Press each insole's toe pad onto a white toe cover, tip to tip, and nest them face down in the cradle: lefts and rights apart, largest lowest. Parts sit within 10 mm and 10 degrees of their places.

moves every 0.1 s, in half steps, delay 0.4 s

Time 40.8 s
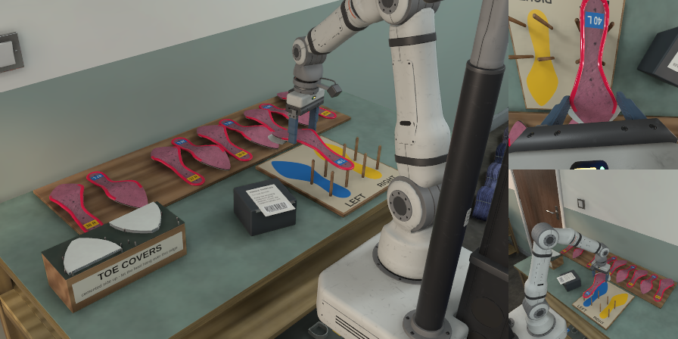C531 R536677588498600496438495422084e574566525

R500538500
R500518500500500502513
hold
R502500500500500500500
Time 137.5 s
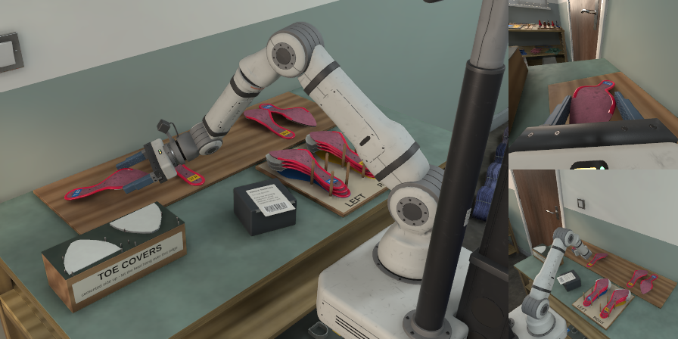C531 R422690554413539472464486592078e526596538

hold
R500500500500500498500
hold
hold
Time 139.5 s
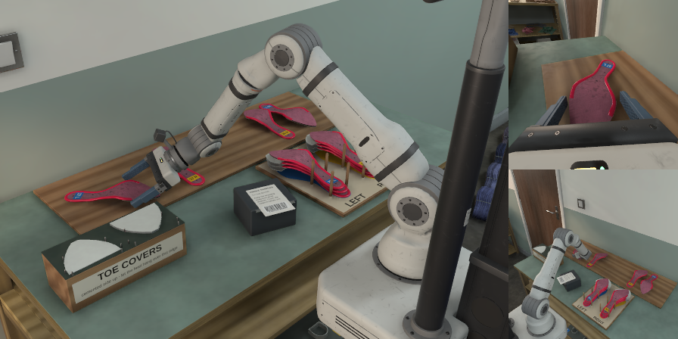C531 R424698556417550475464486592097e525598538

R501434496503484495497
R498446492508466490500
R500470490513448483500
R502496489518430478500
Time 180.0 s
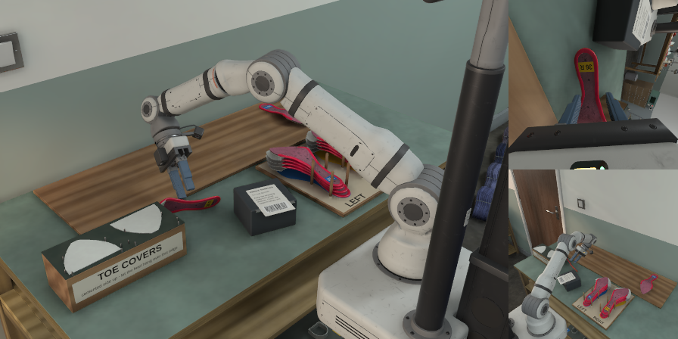C531 R463692543535563431545424454046e515613542

hold
R505508487
R511518475
R513522473
R510520480
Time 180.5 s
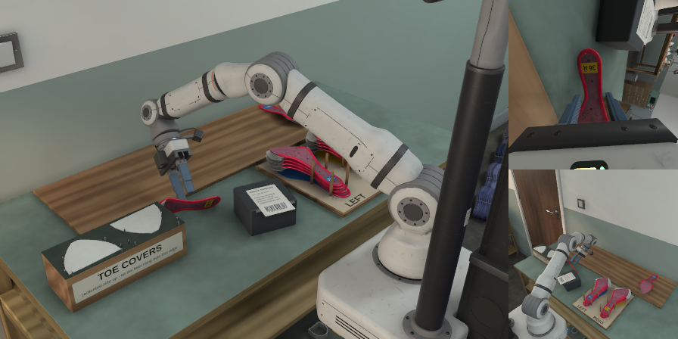C531 R463693543535563431545423454046e514614542

R507514486
R504508491
R503504495
hold
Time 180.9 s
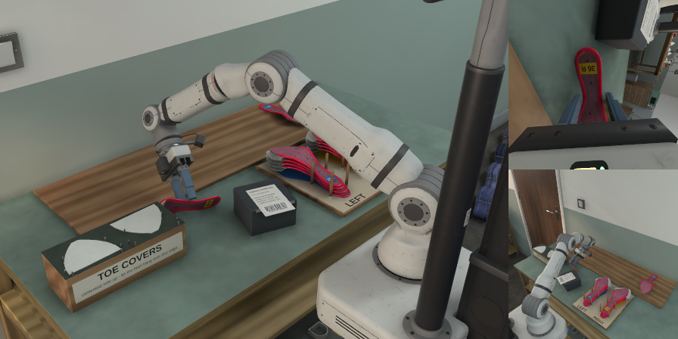C531 R465696539536563431545423454046e514613540

hold
hold
hold
R500500498500500502491
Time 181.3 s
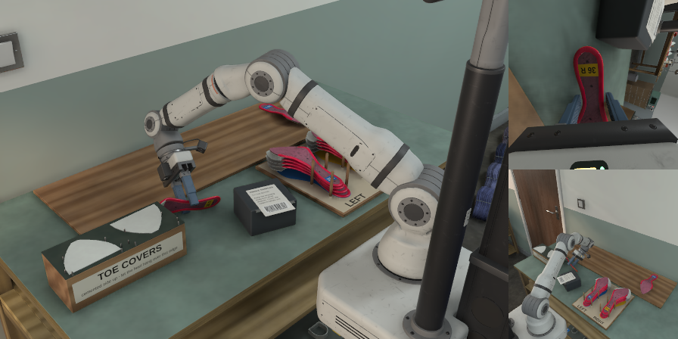C531 R466698537535563431545423454046e514612540

hold
R502500498500500500500
hold
hold
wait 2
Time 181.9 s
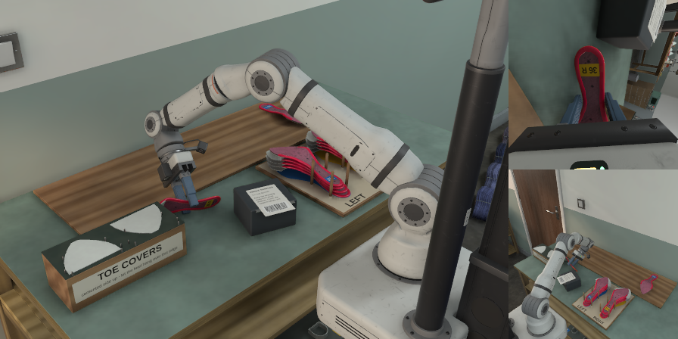C531 R466698537535563431545424454040e514612539

hold
R496496503
R493492507
R486488513502500502500
R480484520505502503500
R471482526511504506500
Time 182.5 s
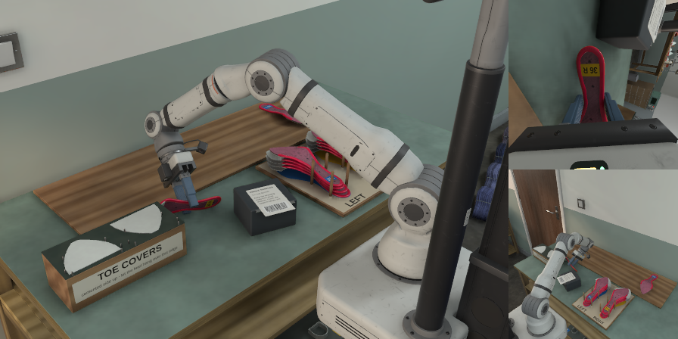C531 R466699537535563431545424454038e514612539

R464484534518506511500
R461492537526510517500
R459500539533512522500
R459504539539514523500
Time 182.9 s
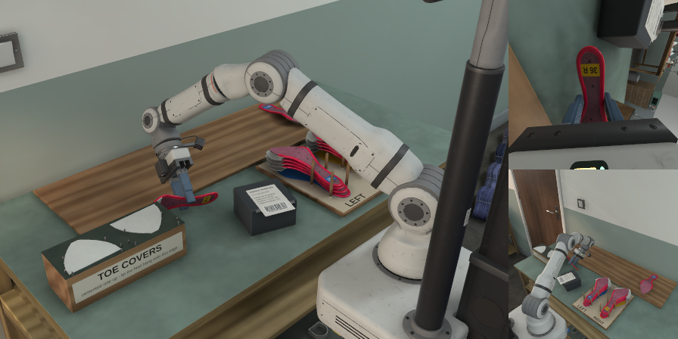C531 R463696540534565432546425452038e514613540

R459506539541514522500
R459508539541514520500
R457508541541512520500
R457508539543512520500
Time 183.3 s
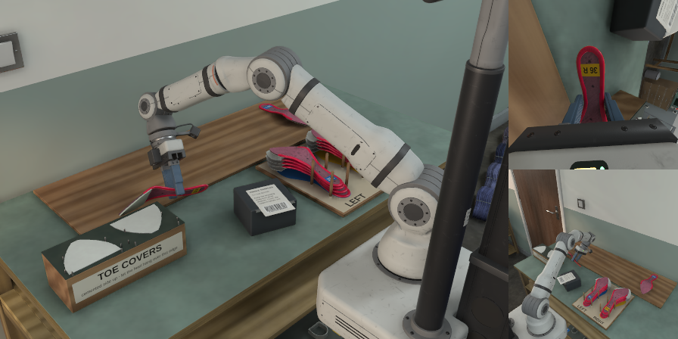C531 R456695547523578442549439438038e516609539

R459508539543512520500
R464508536540510518500
R468510531536508515500
R476510523527508511500
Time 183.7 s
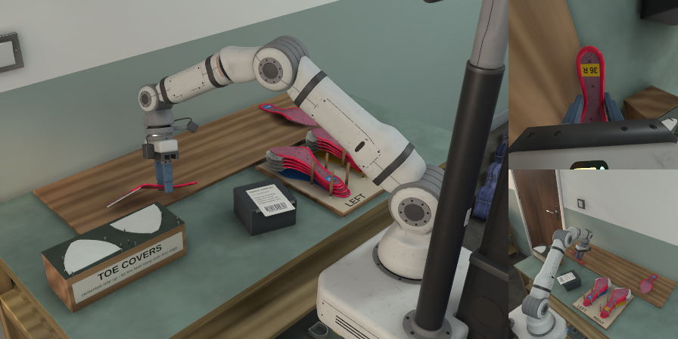C531 R446697556504595469549471418038e519601534

R483508516520506508500
R491504508
hold
hold
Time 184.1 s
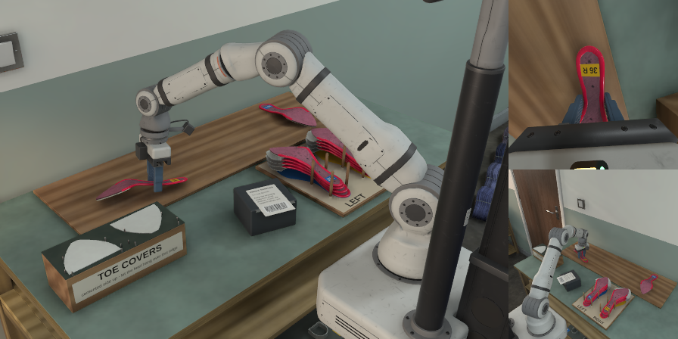C531 R439699563492600495545499411038e519599530

R500500502
R500500500
R500504500
R500508500500500500515
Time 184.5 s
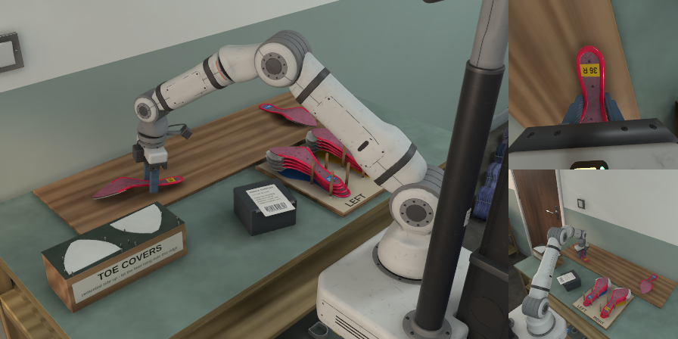C531 R437700564489599502543506410038e519598529

R500508500
hold
hold
hold
hold
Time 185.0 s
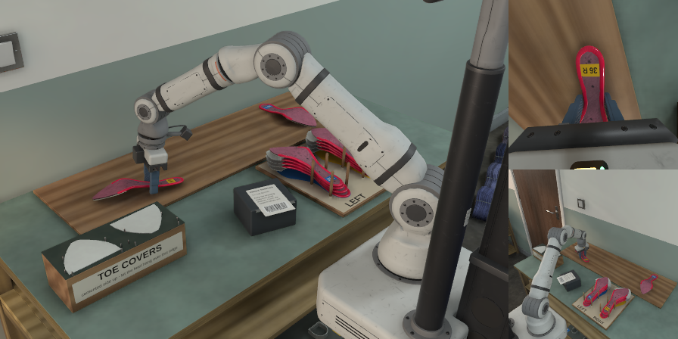C531 R437701565489599502543506410040e519599529

hold
hold
hold
hold
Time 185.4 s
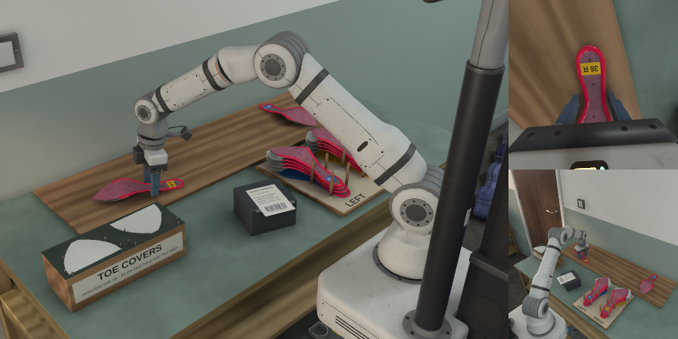C531 R437701565489599502543506410053e519599530

hold
hold
hold
hold
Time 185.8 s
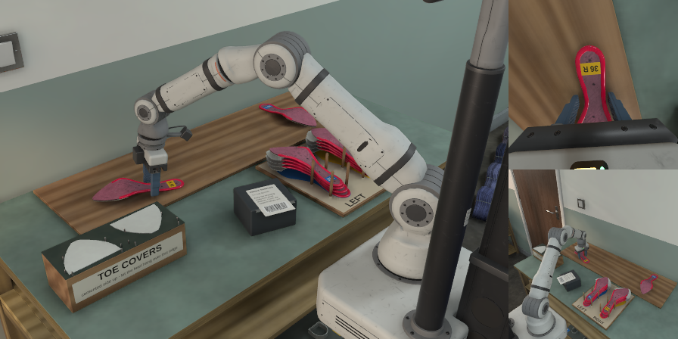C531 R437701565489599502543506410053e519599530

hold
hold
hold
hold
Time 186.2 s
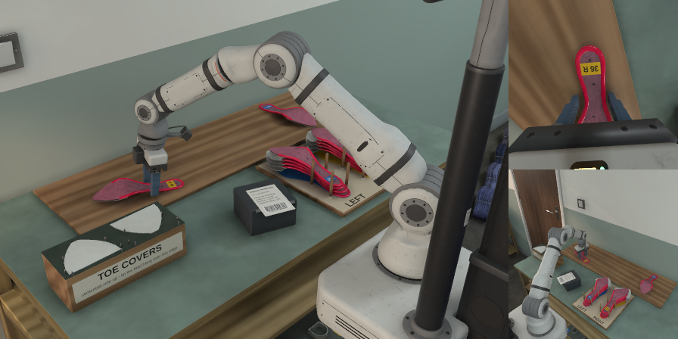C531 R437701565489599502543506410053e519599530

hold
R500486500
R498472498
R488454492503506493500
R475450487505512487540
R455462481508518478540
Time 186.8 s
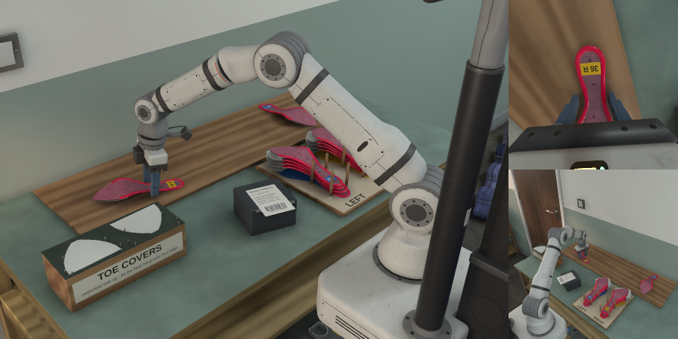C531 R437701565489599501543506410053e519599529

R446482476509520474540
R453496479507518476537
R470500484505514485500
R488500492503508493500
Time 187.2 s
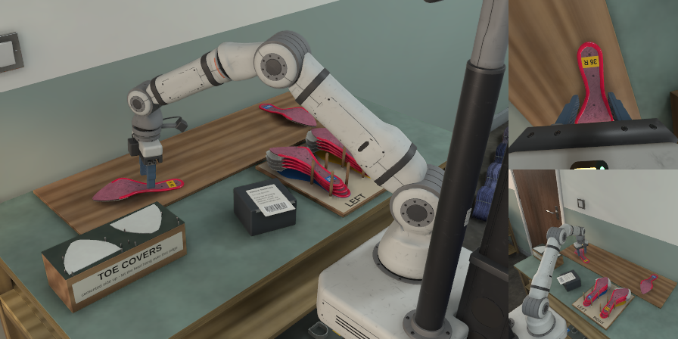C531 R435693563494600504540506408053e518599528

R495500497
hold
hold
R500524500498500500500
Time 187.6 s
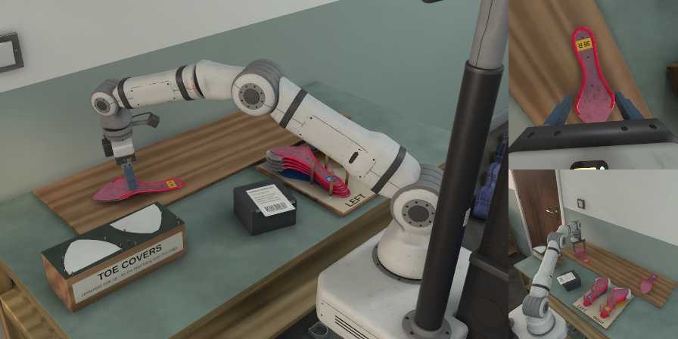C531 R426691559510599508529505404084e507614525

R500544500
R502542500498500498500
R500520500
hold
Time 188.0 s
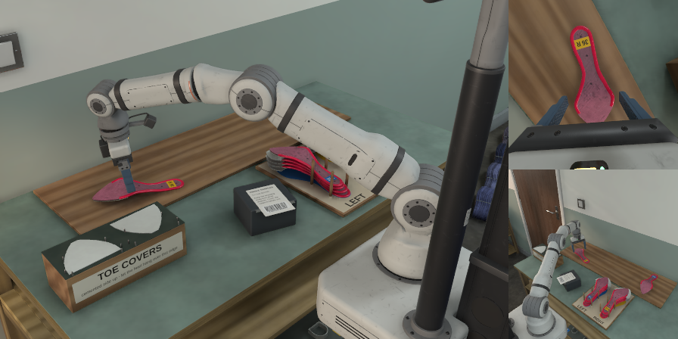C531 R425691559511599509528505404094e506615525

hold
hold
R502500500500500500482
hold
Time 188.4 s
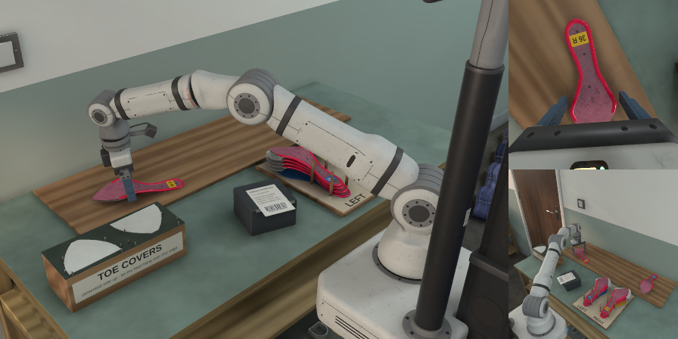C531 R425698559511599507528504404094e504618526

hold
hold
hold
hold
hold
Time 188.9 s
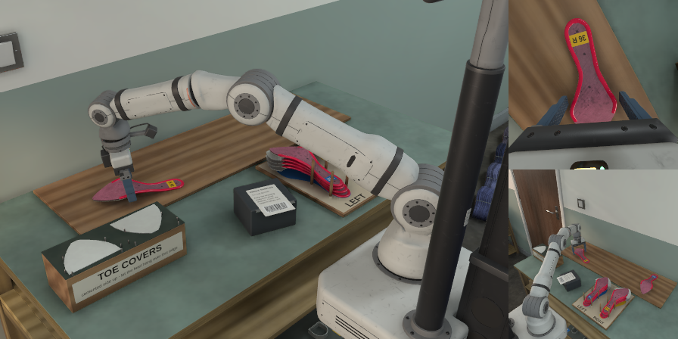C531 R425698559511599507528504404087e505618526

R500500500
hold
hold
R500488500
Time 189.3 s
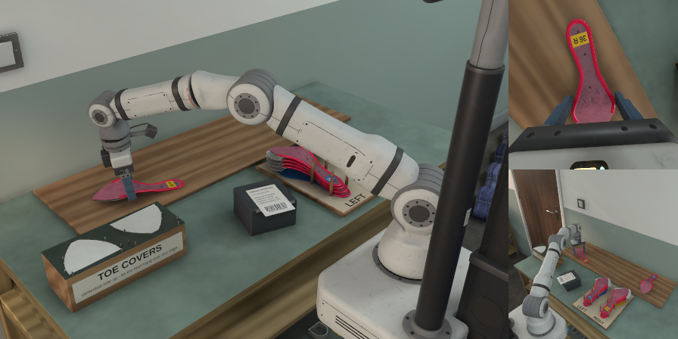C531 R425698559511599507528504404078e505618526

R500472498
R500444490500504502500
R501424475498508502500
R505408452497516505500
R506406427497524505500
R506404401497532507500
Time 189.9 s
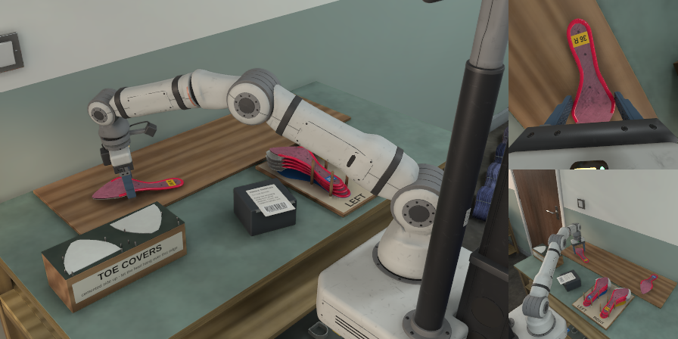C531 R425696559512599507528504404077e505617526

R505406385496538509500
R507414376496540511500
R507428376496540511500
R507454374496542511500
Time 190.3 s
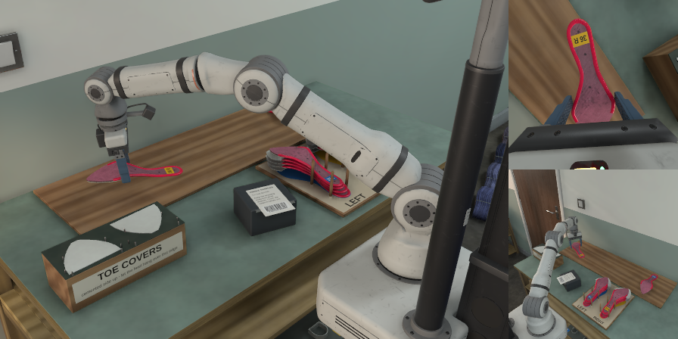C531 R426679550509599505518503402077e509608521

R505478374496542511500
R507494376498542511500
R505502376498542511500
R505518376500542510500
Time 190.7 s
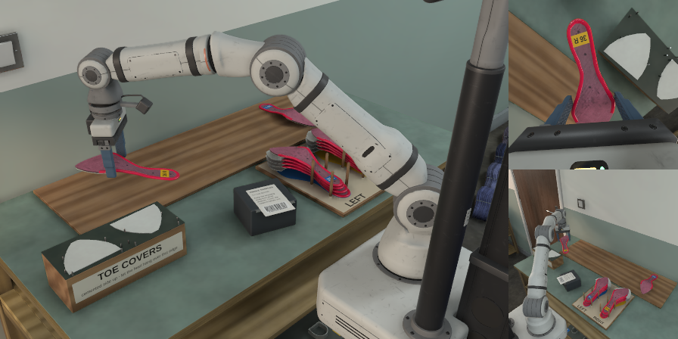C531 R427662526503600501490502400077e517594509

R506532378500540510500
R506552380502540510500
R505562387502538510500
R505568405502532508500
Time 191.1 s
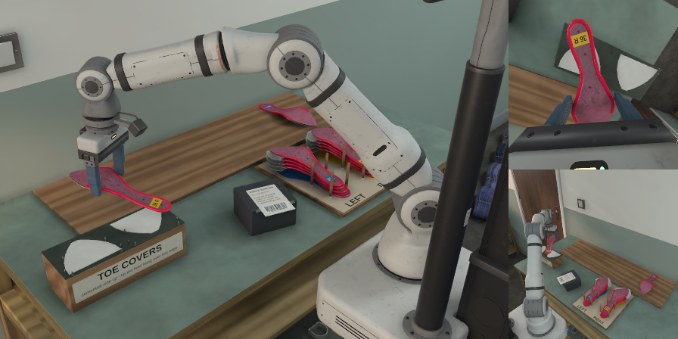C531 R428659501495600501461499408077e523586498

R503560426501524506500
R503542454501516504500
R503526475500508502500
R502512491500504502500
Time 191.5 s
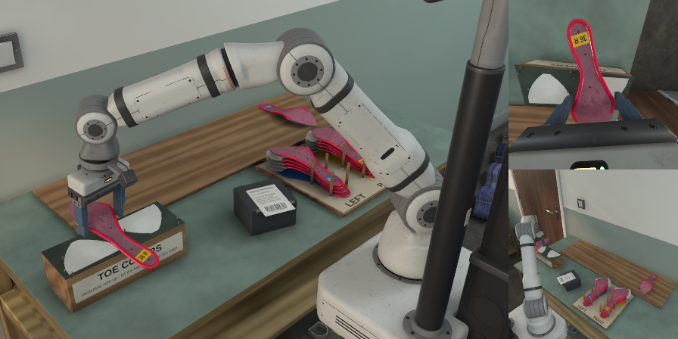C531 R429669477489599505437497422077e525585487

hold
R500500500498500500500
R498498500
hold
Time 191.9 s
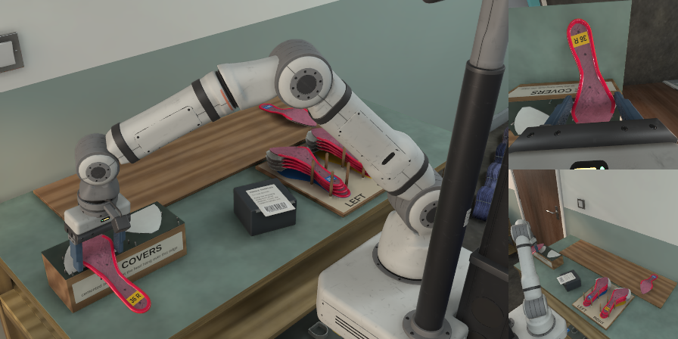C531 R430679465487599507428496431077e523588481

R500500500
R502510502500500502500
R503522504500498502500
R502528502
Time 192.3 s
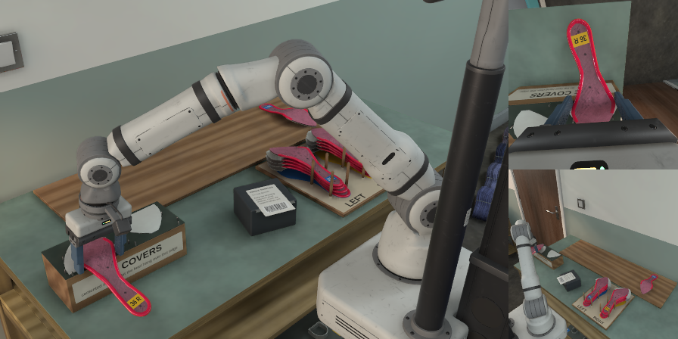C531 R430679465487599507428495431077e523587481

R500528502
R500518500
hold
hold
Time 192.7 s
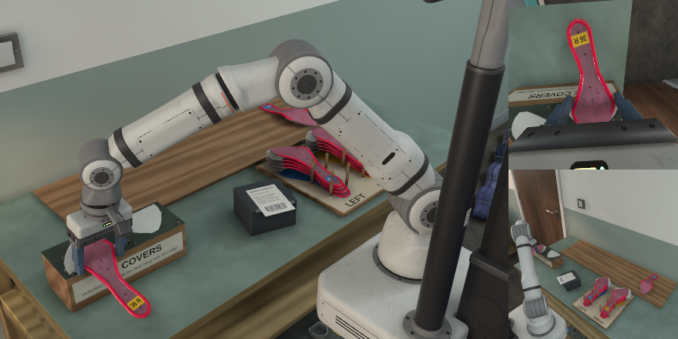C531 R430682466486599507428494431077e522588481

hold
R500474500
R500452500
R500456500
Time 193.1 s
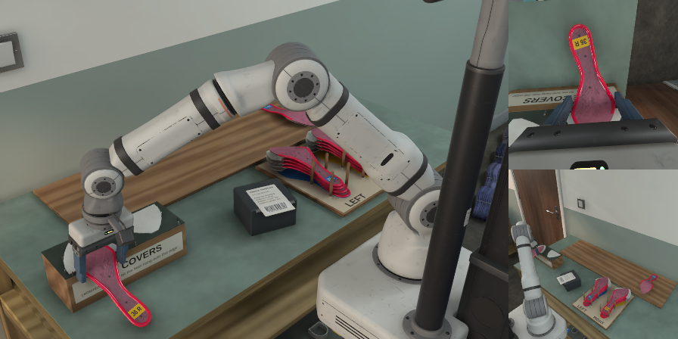C531 R430685466486599507428494430077e522589481

hold
R500498500
hold
hold
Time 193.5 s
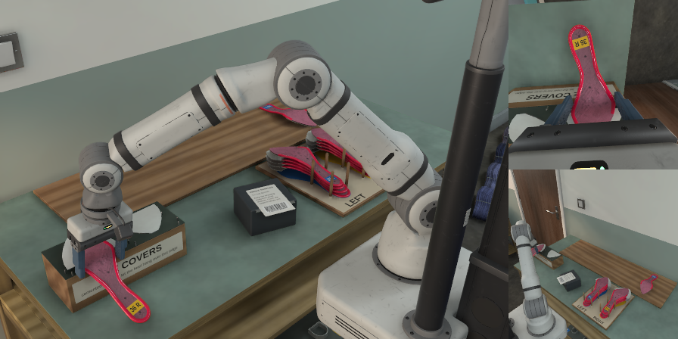C531 R430680466486599507428494430077e523587481

hold
R508490509
R518478519500502500500
R534458538
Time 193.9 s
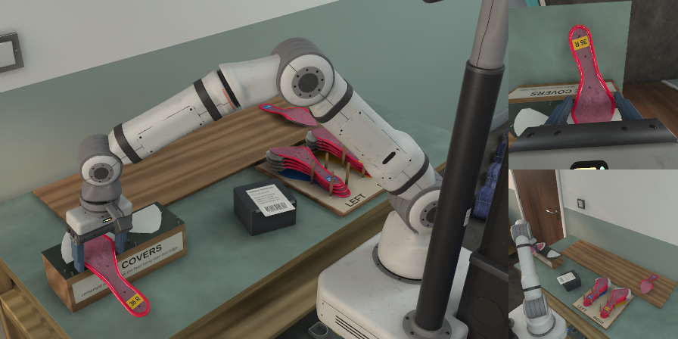C531 R430678466486599507428494430077e524587481

R548446554498502498500
R564450575497502496500
R577464586497502495500
R582482591497504495500
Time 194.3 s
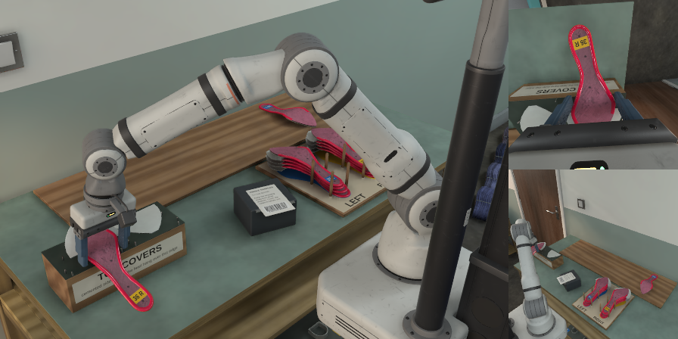C531 R434674469486599507428494431077e528583483

R584492593497504495500
R585500595497504495500
R585500595497504495500
R585500595497502495500
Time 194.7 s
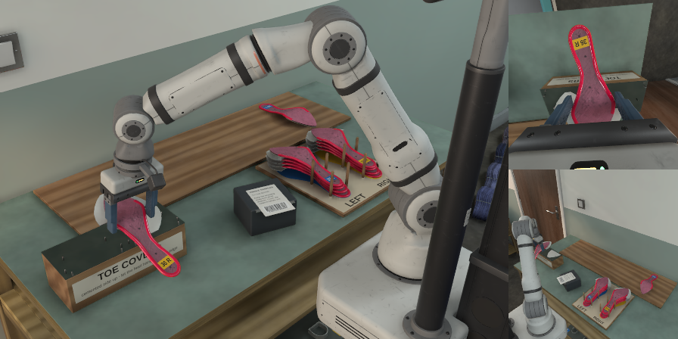C531 R448666486488599504427494432077e541573491

R584500593497502495500
R584500593499504494500
R584500593499504494500
R584500593497504495500
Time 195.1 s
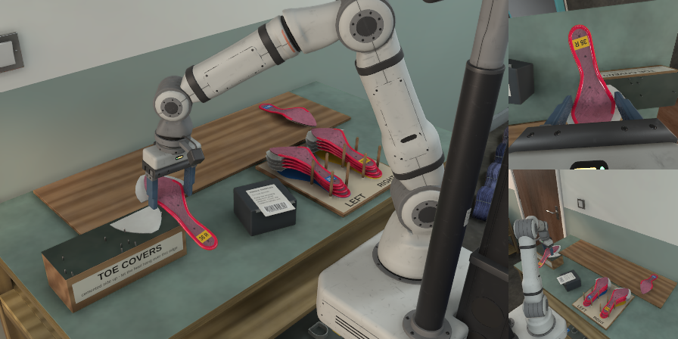C531 R463666502491600502425495434077e551568497

R583500595497502495500
R583498595497502495500
R584498593497504495500
R584500593497504495500
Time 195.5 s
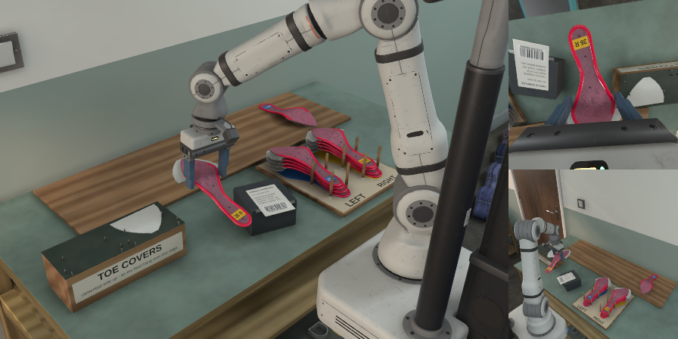C531 R480666521494600500423496436077e562564502

R585500595499504494500
R583500595499502494500
R583500595497502495500
R583500595497504495500
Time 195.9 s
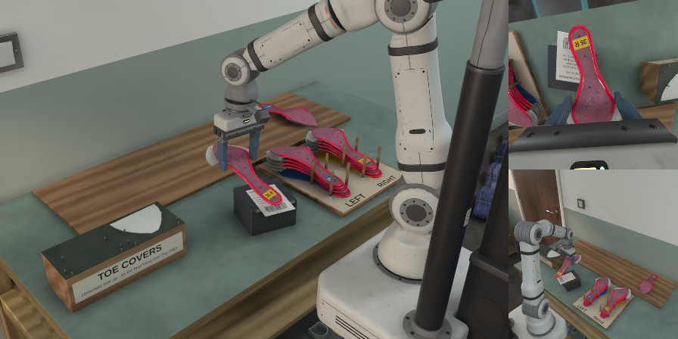C531 R497666540497600497422496438077e571562505

R583500597497504495500
R585500595497502495500
R585498595497502495500
R583498595499504494500
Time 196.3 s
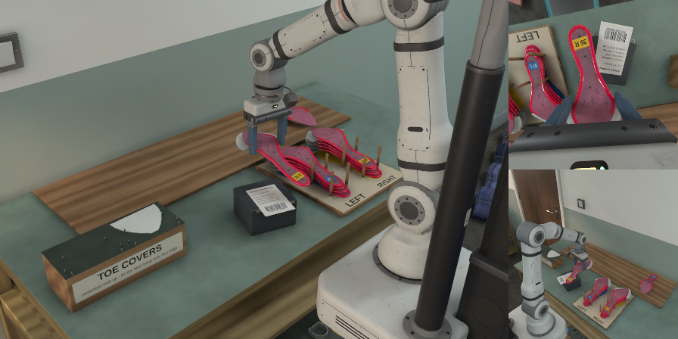C531 R516666561500600494420496440077e576562510

R583500597499504494500
R583500597497502495500
R585500597497502495500
R582506593497502495500
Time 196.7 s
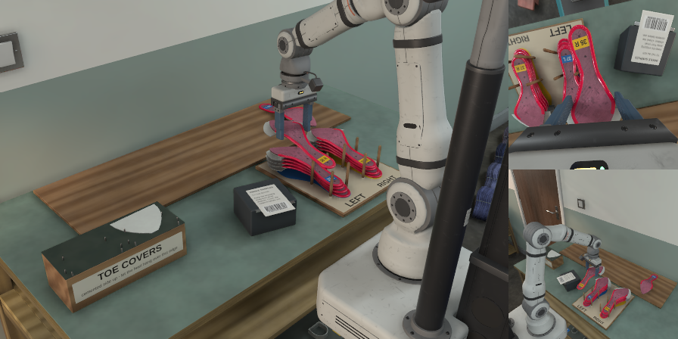C531 R531666578502600491419497441077e577563515

R577514588497504495500
R565526577
R551534561499502496500
R532530538
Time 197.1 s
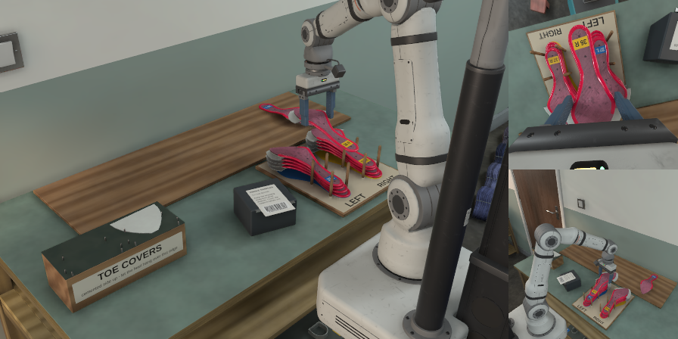C531 R548666597505599489418498443077e577565525

R517520521
R506508509
hold
hold
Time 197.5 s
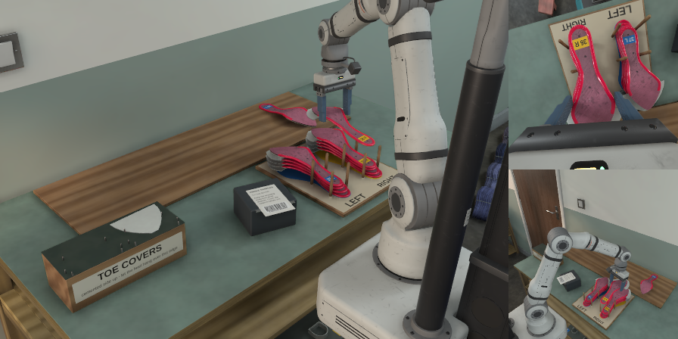C531 R561673612507599486417498444077e579571540

hold
R498526500
R498550500498500500500
R498566500
R498560500
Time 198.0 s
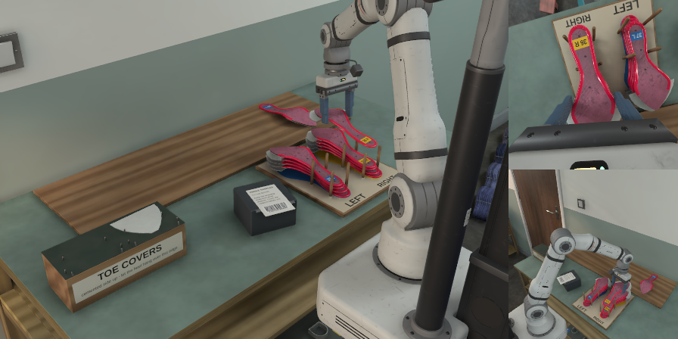C531 R562674613507599487417499444077e579572541

R500540498
R500520500500500502513
hold
hold
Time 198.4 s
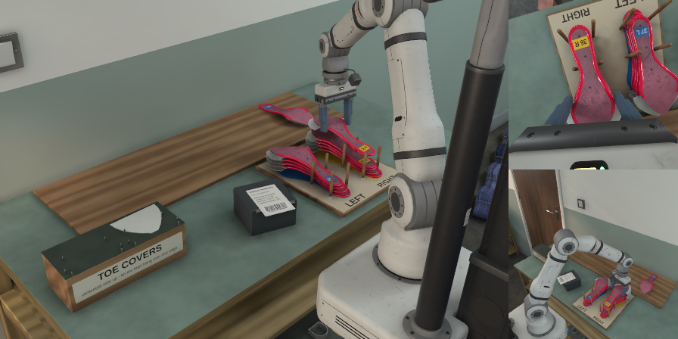C531 R561682613507599486417498444077e578574545

hold
hold
hold
hold
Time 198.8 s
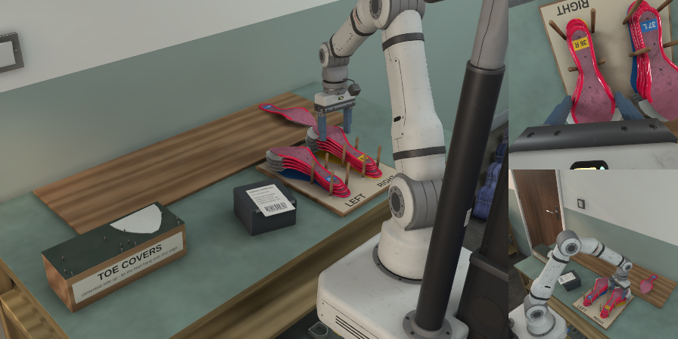C531 R561687613506599486417498444084e577575547

R500486500
R498472502
R493462516502498500500
R486464531504494501504
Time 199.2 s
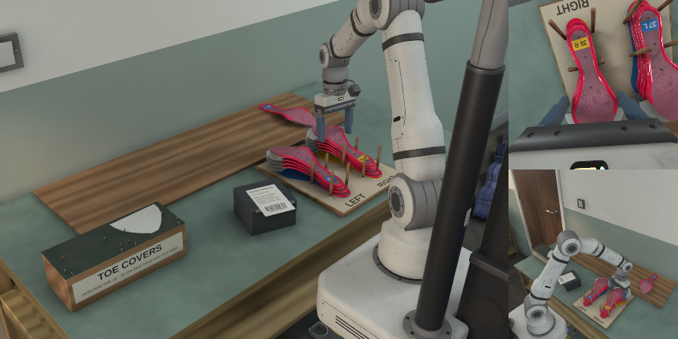C531 R561688613506599486417497444090e577575547

R474478554507490503500
R465490577509488504500
R455500601513486505500
R448500615516484507500
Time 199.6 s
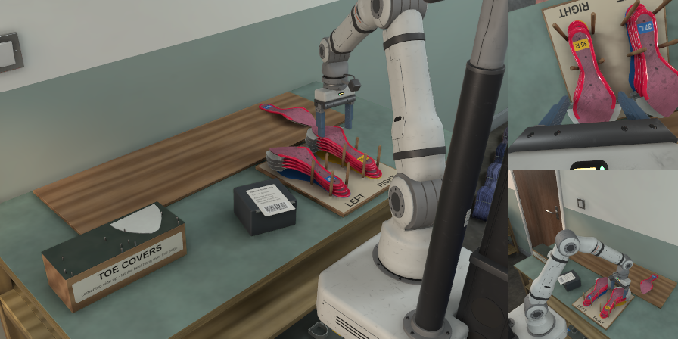C531 R561683614506599487417498444090e578575546

R443500622516482507500
R440502625516480507500
R442514624516482509500
R445524619516482509500
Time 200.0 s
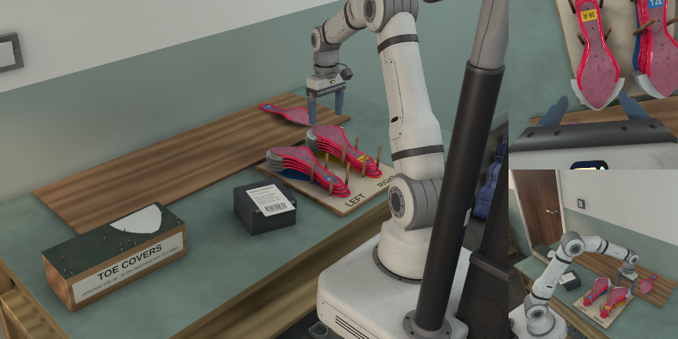C531 R553680631504600495423500436094e574582556

R452538604514484509500
R458548584512488508500
R473542559509492504500
R483528538507494503500
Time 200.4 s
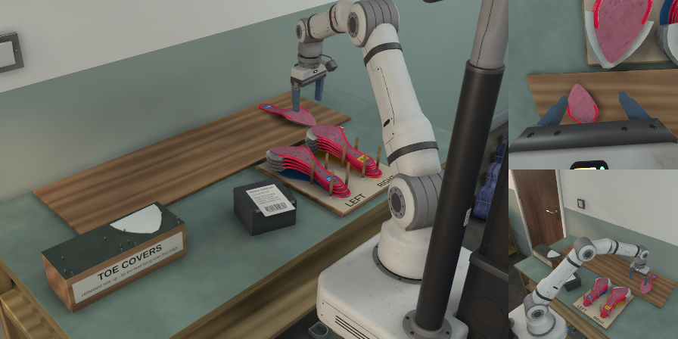C531 R543681653500600504431502428094e569593567

R491512518
hold
hold
hold
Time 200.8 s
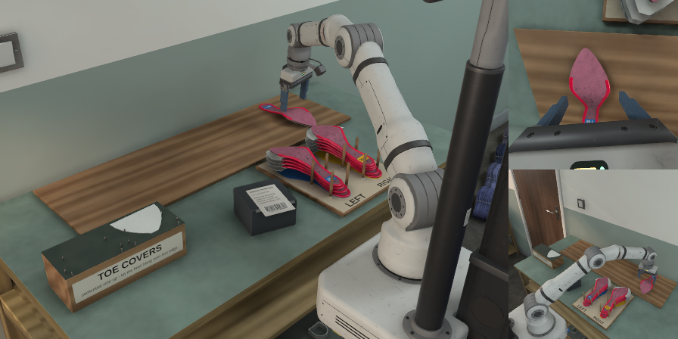C531 R534690672494599511437505422094e565611579

hold
R500524500500502502500
R500544498498502502500
R500542498
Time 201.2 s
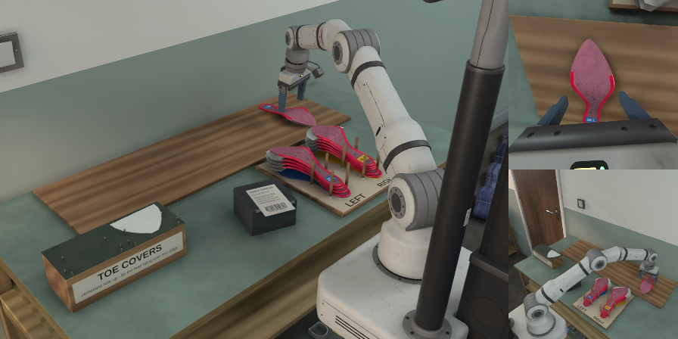C531 R533691673494599512438505422094e565612579

R500520500
hold
hold
R500500500500500500482
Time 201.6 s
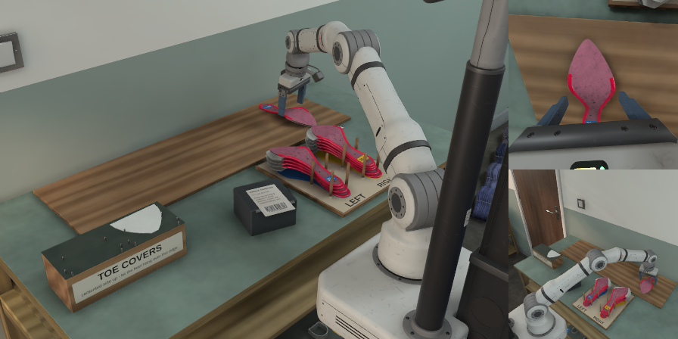C531 R533695673493599512437505422094e565613580

hold
hold
hold
hold
